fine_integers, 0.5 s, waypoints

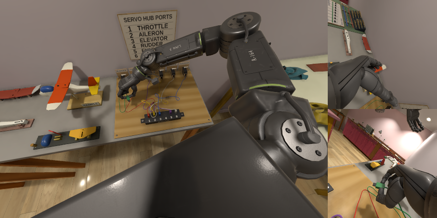R 452 -1 73, -12 33 -94, 1 94 33, 3, tips 13 27 90, 17 48 91, 5 37 53, -9 36 47, -18 35 43. L 461 211 361, 68 -69 -25, -56 -71 43, 81, tips 13 10 103, 18 -89 104, 3 -89 105, -11 -90 102, -24 -88 86. Base. Head -26 60. Camera 113 -28 491, 44 -21 -87, -43 -90 0
45233,-74,7294,132,-29805,-5140,320,1324,2701,9008,1667,4816,9134,526,3747,5284,-869,3571,4726,-1831,3509,4302,46063,21143,36102,20103,-3358,12733,8060,1263,1029,10332,1775,-8898,10428,331,-8947,10526,-1057,-9014,10208,-2365,-8789,8574,0,0,0,-4462,10532

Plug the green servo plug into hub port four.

40905,-5175,8293,5692,-31530,-7631,0,1530,4191,8245,1805,3561,8322,527,3749,5276,-897,3520,4710,-1798,3509,4291,46072,21121,36099,20111,-3356,12746,8060,1263,1029,10332,1775,-8898,10428,331,-8947,10526,-1057,-9014,10208,-2365,-8788,8574,13,-5,-1,-4445,10505
